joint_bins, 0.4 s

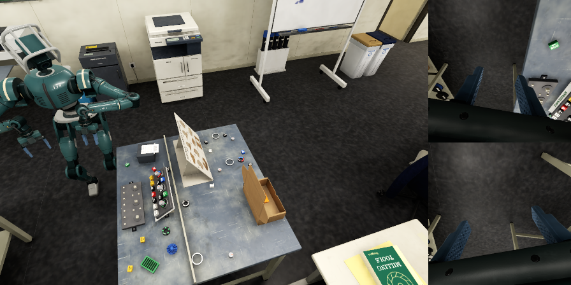R joints 58 45 -65 135 62 -97 51, 355 -124 922, 23 12 -96, -49 87 -1, 94. L joints 68 57 -64 130 69 -93 57, 414 201 973, 33 -6 -94, 18 98 0, 50. Torso joints 387. Base. Camera 1524 680 2009, -66 17 -73, 25 97 1

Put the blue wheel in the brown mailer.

128 129 128 128 128 128 128 218 128 128 128 128 128 128 128 116 128 191 92 166
